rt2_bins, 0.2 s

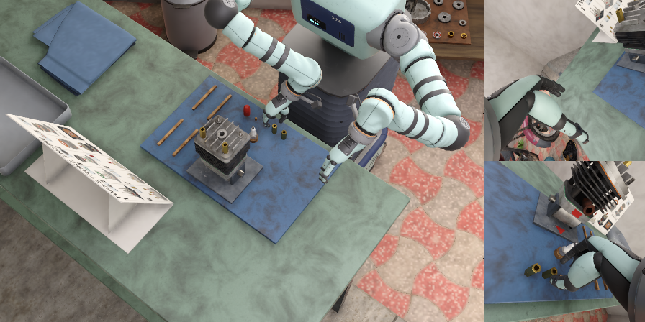R 415 32 67, 0 0 -100, 86 -51 0, 16, tips 13 19 104, 13 60 105, 5 36 62. L 539 307 286, 0 0 -100, -98 18 0, 81, tips 13 7 104, 17 -86 105, 3 -86 105. Base. Camera 1276 623 1719, -37 -31 -87, -62 79 -2

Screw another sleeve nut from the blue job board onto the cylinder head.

0 129 128 117 128 128 128 205 128 128 128 128 128 128 128 128 128 128 128 128 128 128 128 1 128 128 128 128 128 128 128 128 128 128 128 128
